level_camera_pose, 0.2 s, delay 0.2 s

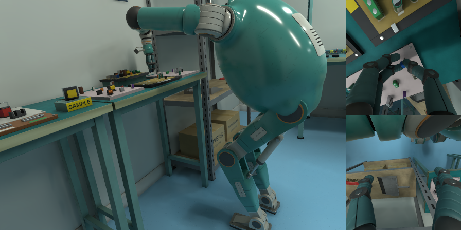R 369 -86 1343, 0 100 1, -62 1 -79, 126, tips 0 -75 146, 12 74 147, -12 74 147. L -145 99 1302, 0 100 1, -38 -1 93, 1, tips 0 7 145, 12 -15 147, -12 -7 144. Base. Camera 949, -4 29 96, 99 12 0
R592478586500600501438501421126t500500500i500500500m500500500 L464525576500600501462499593001t500500500i500500500m500500500 B500500500

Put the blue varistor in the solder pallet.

L465519554500600501467499594000t500491496m500511495
